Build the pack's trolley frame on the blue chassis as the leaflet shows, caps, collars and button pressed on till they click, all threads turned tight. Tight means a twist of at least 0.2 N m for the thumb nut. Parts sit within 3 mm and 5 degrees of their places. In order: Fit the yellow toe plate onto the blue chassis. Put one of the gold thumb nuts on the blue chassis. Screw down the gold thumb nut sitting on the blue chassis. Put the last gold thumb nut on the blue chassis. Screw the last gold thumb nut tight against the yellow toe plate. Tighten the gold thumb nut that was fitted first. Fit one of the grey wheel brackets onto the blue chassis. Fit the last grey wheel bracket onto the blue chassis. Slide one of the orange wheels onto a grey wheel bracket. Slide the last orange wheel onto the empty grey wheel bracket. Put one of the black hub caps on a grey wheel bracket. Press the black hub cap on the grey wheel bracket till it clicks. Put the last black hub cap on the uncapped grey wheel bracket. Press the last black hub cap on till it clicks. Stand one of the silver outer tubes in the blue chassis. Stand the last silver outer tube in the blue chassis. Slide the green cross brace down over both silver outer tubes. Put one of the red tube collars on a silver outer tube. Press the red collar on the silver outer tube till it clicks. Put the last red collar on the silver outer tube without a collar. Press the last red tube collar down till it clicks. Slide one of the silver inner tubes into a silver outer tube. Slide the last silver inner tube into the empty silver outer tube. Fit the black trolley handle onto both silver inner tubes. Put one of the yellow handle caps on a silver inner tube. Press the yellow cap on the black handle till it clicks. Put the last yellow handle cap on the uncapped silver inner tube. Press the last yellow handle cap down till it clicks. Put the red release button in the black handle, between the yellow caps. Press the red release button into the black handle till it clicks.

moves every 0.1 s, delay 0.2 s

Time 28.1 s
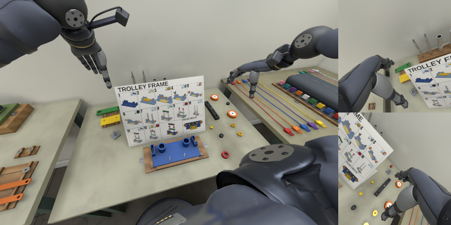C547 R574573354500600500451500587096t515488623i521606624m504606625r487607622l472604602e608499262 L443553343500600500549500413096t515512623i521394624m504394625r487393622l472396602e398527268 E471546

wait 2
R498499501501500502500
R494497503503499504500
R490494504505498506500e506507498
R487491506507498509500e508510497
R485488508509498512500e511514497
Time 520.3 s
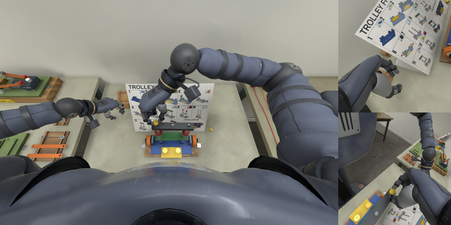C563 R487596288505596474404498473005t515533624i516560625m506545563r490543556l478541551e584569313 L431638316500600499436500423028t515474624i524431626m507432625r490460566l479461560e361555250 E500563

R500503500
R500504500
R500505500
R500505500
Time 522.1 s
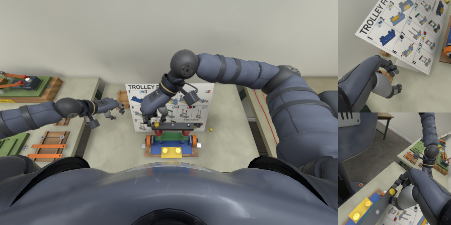C563 R487600288505597475404498473012t515528624i515565625m506545563r490543556l478541551e584571312 L431638316500600499436500423028t515474624i524431626m507432625r490460566l479461560e361555250 E500563

R503488500l500499503
R508487501t500499500m500500502r500500504l500500502
R514493501m500500502r500500502l500500502
R514500501m500500502r500500502l501499502
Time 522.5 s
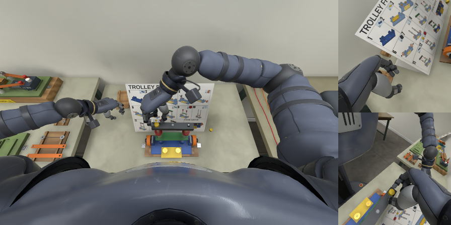C563 R487598289505597475404498472012t515528624i515567625m506543568r490541562l479539556e585569312 L431638316500600499436500423028t515474624i524431626m507432625r490460566l479461560e361555250 E500563

R508505501m500500502l501500502
R502507500m500500502r500500502l501500502
R500509500m500500502r500499501
R500511500m500500502r500499501
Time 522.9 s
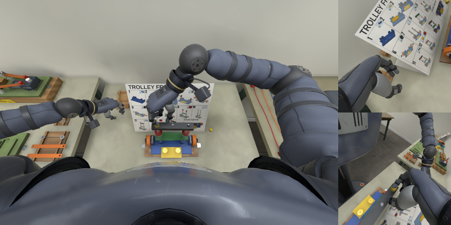C563 R492597289505597475404498473013t515527624i516566625m506543570r490541565l479538558e589569310 L431637316500600500436500423028t515474624i524431626m507432625r490460566l479461560e361555250 E500563

R501514500i499503501m500500502
R502514501i498506502m500500502
Ri497509503m500501502
Ri497511503
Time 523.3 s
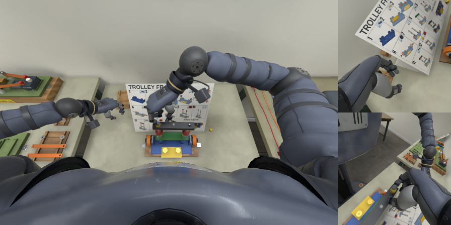C563 R492598289504597475404497473010t515527624i517560623m507543573r490540566l479539559e590570310 L431638316500600500436500423028t515474624i524431626m507432625r490460566l479461560e361555250 E500563

Ri497512504
Ri497514504
R502508500i497515504
R502500500i497516504
R501492501i498514503
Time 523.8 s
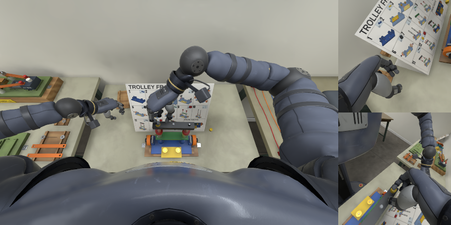C563 R492597289503597475404496473011t515527624i516562624m507544575r490540566l479539559e590570310 L431638316500600500436500423028t515474624i524431626m507432625r490460566l479461560e361555251 E500563

R500485500500500498500
R500485499i501496499
R500492499i501491498
Ri501491498
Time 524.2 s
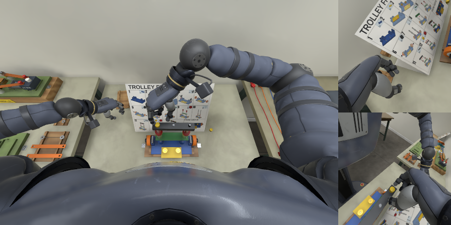C563 R492593289505597475404498473019t515527624i513577628m507544575r490540566l479539559e589568311 L431637316500600499436500423028t515474624i524431626m507432625r490460566l479461560e361555250 E500563

hold
hold
hold
hold
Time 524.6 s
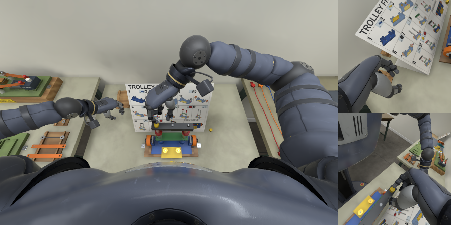C563 R492592289506597475404499473014t514527624i515568626m507544575r490540566l479539559e589567311 L431637316500600500436500423028t515474624i524431626m507432625r490460566l479461560e361555250 E500563

hold
hold
hold
hold
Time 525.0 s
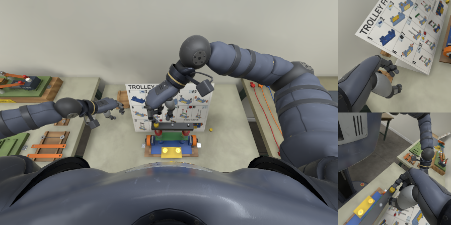C563 R492592289506597475404499473014t514527624i515568626m507544575r490540566l479539559e589567311 L431637316500600500436500423028t515474624i524431626m507432625r490460566l479461560e361555250 E500563

hold
hold
hold
hold
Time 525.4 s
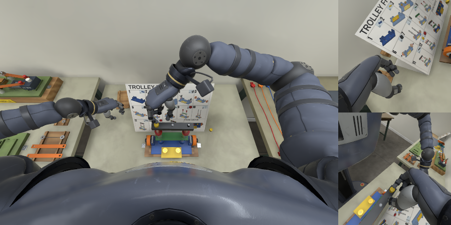C563 R492592289506597475404499473014t514527624i515568626m507544575r490540566l479539559e589567311 L431638316500600499436500423028t515474624i524431626m507432625r490460566l479461560e361555250 E500563

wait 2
R512500505499502498500t500496500i500503500
R526501511498505497500e526496488
R538505516497508497500e536495480
R545509518495510497500
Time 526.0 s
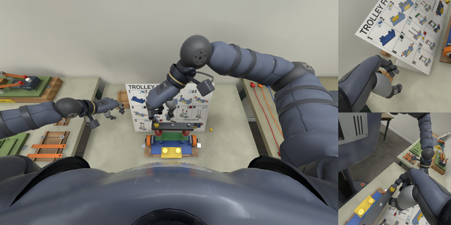C563 R494592290507596474404500474015t514526624i515568626m507544575r490540566l479539559e591566311 L431638316501600499436500423028t515474624i524431626m507432625r490460566l479461560e361555250 E500563

R548514518494511498500t501500500
R547518517494512499500
R545522515495513501500
R544526513495513502500
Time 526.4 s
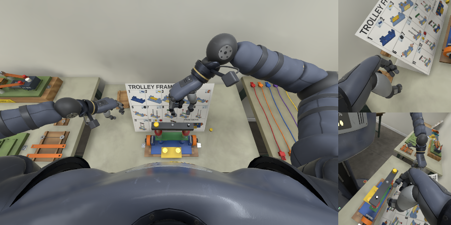C563 R512595297506594467401502488019t514523624i515570626m507544575r490540566l479539559e608566299 L431637316500600500436500423028t515474624i524431626m507432625r490460566l479461560e361555250 E500563

R544529510496514503500
R544530508497514503500
R543531506498515503500
R541533505498515504500
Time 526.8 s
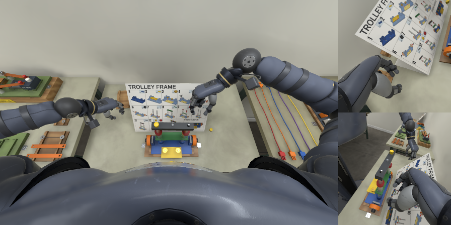C563 R529604302497592460400499505019t515523624i515570626m507544575r490540566l479539559e624568279 L431637316501600500436500423028t515474624i524431626m507432625r490460566l479461560e361555250 E500563

R539535503499515503500
R537537502499516502500
R534540502499516501500
R531543503499516501500
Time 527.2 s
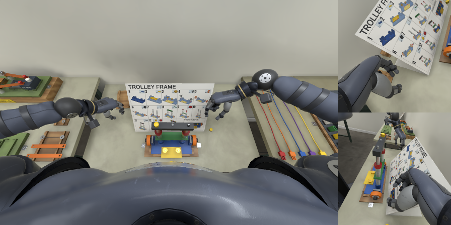C563 R549620305481590460405494531019t515523624i515570626m507544575r490540566l479539559e632565261 L431637316501600500436500423028t515474624i524431626m507432625r490460566l479461560e361555250 E500563

R525546504498516500500
R520548504497516498500e499506499
R513548505497515498500
R507546507496513498500
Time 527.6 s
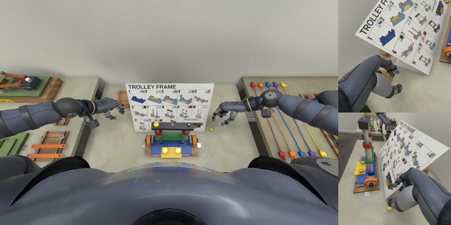C563 R562639306470588463415493553019t515523624i515570626m507544575r490540566l479539559e634564253 L431637316500600500436500423028t515474624i524431626m507432625r490460566l479461560e361555250 E500563

R502537505496509498500
R500524504498506499500
R499512502499503499500
hold
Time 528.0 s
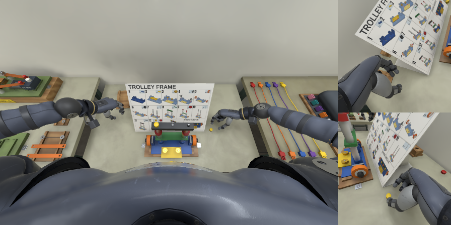C563 R566658309465587464427499568019t515523624i515570626m507544575r490540566l479539559e632571256 L431637316500600499436500423028t515474624i524431626m507432625r490460566l479461560e361555250 E500563

hold
hold
hold
R498508498
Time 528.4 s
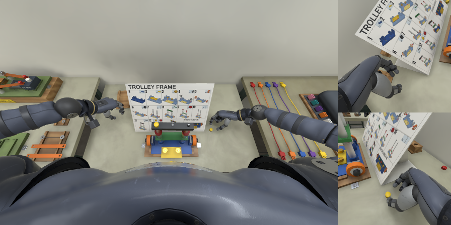C563 R565661309465587464429500570019t515523624i515570626m507544575r490540566l479539559e632573256 L431637316500600500436500423028t515474624i524431626m507432625r490460566l479461560e361555250 E500563

R496516495
R495519494
R495517495
R497510497
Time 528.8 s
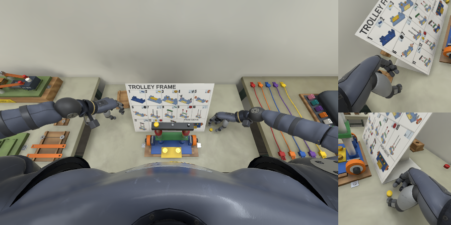C563 R565665308465587464429500570019t515523624i515570626m507544575r490540566l479539559e631575257 L431637316500600500436500423028t515474624i524431626m507432625r490460566l479461560e361555250 E500563

hold
R500500500
Rt500504500i500495500
Rt500505500i500494500
Ri500494500
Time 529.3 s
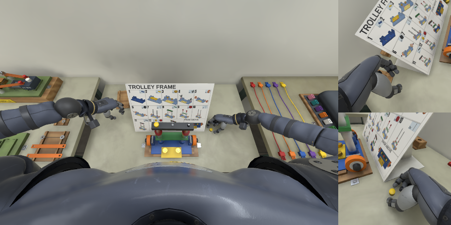C563 R563669307465587464429500570019t515523624i515570626m507544575r490540566l479539559e630578257 L431637316500600500436500423028t515474624i524431626m507432625r490460566l479461560e361555250 E500563

Rt500504500i501494500
Rt500504500i501494500
Ri501494500
Rt499504500i500494500
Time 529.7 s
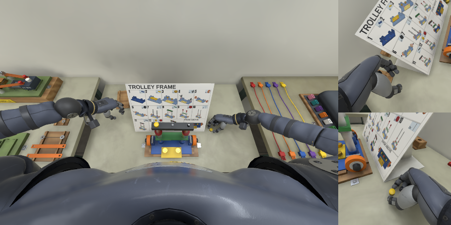C563 R563669307465587464429500570010t515529624i516563626m507544575r490540566l479539559e630578257 L431637316500600500436500423028t515474624i524431626m507432625r490460566l479461560e361555250 E500563

Rt500502500i500496499
Rt500507498i501492497m500500498r500500498l500501499
Rt501513496i502487495m500500497r500500497l500500497
R500499500t501515495i502487495m500500497
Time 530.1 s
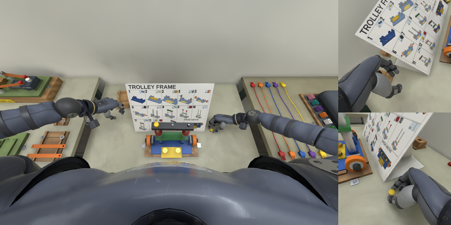C563 R563669307465587464429500570007t515530625i516559626m507544575r490540566l479539559e630578257 L431637316500600500436500423028t515474624i524431626m507432625r490460566l479461560e361555250 E500563

R500493500t501516495i502486495m500500497r500500497l501500497
R500487500m500500497r500500497
R500486500t501514496m500500497l501501498
R500488499500500501500m500500497r500500497l500500498
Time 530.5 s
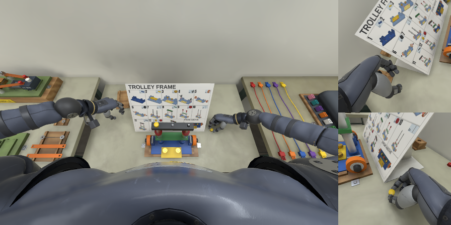C563 R563668307465587464429500570005t515531624i516559625m507544571r490540563l479539556e630577257 L431637316500600499436500423028t515474624i524431626m507432625r490460566l479461560e361555250 E500563

R500492500
R500497500m500500497r500501497l500500498
hold
Rm500500497l500501498
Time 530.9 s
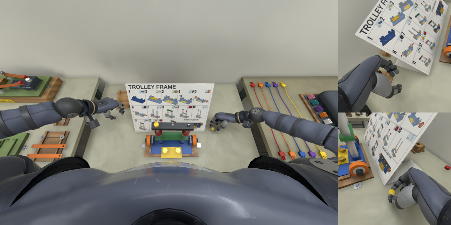C563 R563663307465586464429500570005t515531624i516558625m507544568r490540559l479539554e631574256 L431637316500600500436500423028t515474624i524431626m507432625r490460566l479461560e361555250 E500563

R500498500m500500497r499501498
R500486497501496500500
R500472495501491501500
R497460493500486503500m500501499r500502499l500501500
R493453492500483503500e505481501
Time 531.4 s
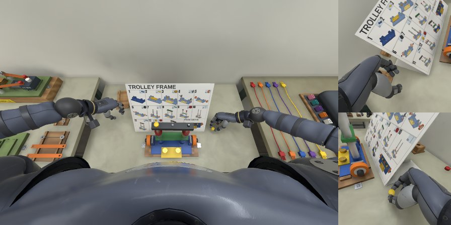C563 R563661306465587464427499569005t515531624i516558625m507544564r490541557l479540551e632572255 L431637316500600499436500423028t515474624i524431626m507432625r490460566l479461560e361555250 E500563

R489451492499482503500
R484452493498481503500
R479453494498481503500
R475454495498481503500
